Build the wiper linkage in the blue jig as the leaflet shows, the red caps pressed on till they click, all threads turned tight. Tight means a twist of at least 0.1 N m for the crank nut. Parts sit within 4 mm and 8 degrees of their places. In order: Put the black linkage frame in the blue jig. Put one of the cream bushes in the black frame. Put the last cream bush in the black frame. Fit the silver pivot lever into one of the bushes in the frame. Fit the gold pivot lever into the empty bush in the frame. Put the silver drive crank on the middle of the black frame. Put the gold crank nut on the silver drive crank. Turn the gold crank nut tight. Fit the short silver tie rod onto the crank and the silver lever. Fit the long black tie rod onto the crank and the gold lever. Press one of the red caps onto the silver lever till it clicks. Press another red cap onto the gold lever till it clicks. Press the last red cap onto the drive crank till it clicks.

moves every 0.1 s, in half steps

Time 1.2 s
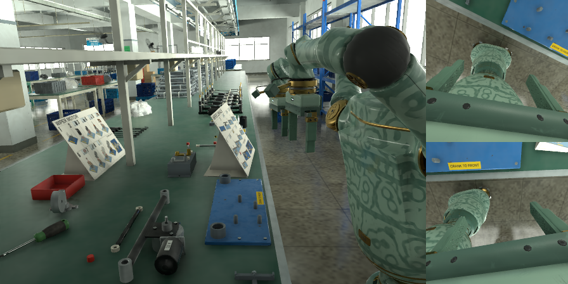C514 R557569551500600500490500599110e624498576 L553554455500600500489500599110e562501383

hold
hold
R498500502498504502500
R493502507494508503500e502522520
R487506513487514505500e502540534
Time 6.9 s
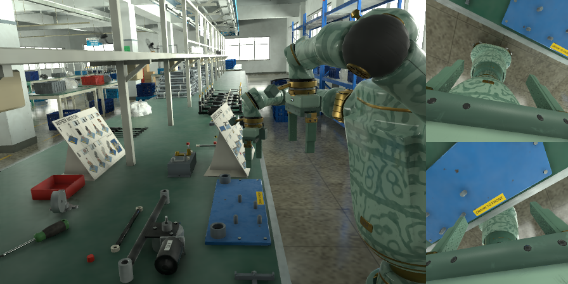C514 R532592535501600500541499591110e577538592 L553555455500600500489500599110e561497383

Re504468496 Le498482500
R500498500e504466496 Le498482502
Re502466496 Le498482502
Re502470496 L502498500e500484502
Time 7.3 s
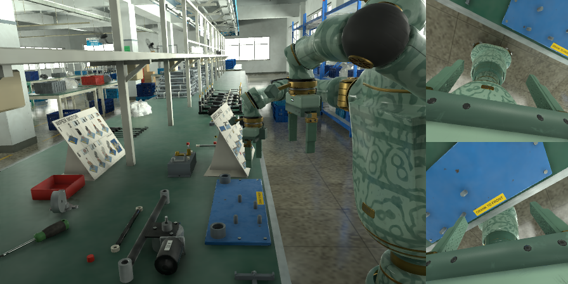C514 R532592535501600500541499591110e578531592 L553555455500600500489500599110e561493383

Re502476496 Le500486502
R500496500e502480496 Le500490500
Re500484498 Le500492500
Re500490498 Le500494500
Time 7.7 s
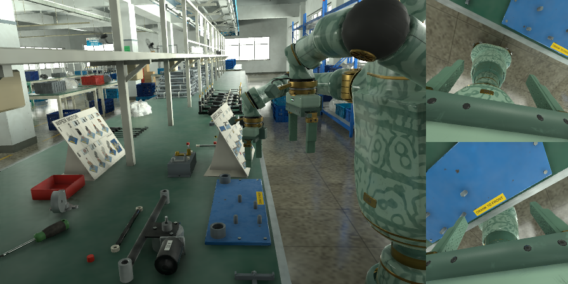C514 R532592535501600500541499591110e578526591 L553555455500600500489500599110e561490383

hold
hold
L502498500
hold
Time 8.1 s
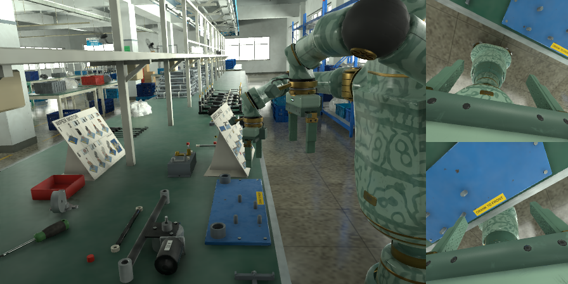C514 R532592535501600500541499591110e578526591 L553555455500600500489500599110e561490383

hold
hold
B502499494
B506497483
B512494469
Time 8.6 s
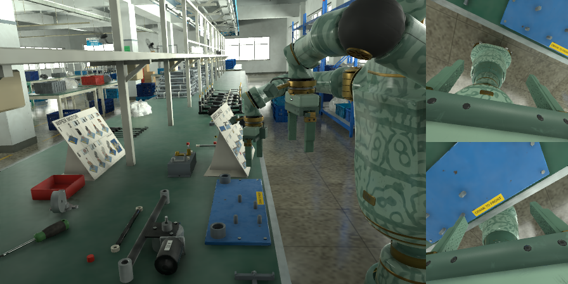C514 R533591538501600500543499590110e580526592 L552554456499600501491499600110e558490385

B516492456
B520489445
B523488437
B524487433
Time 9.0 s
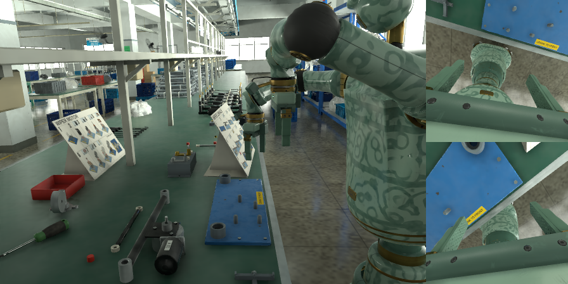C514 R537592557501600500556500583110e592526604 L543554474500600500507500600110e539490402

B524487432
B524487435
B522488441
B518490449
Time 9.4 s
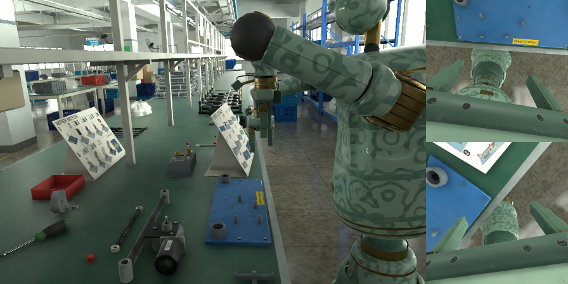C514 R546592580501600500571500571110e609526615 L536555497500600500526500597110e518490427

B514492461
B510495474
B505498488
hold
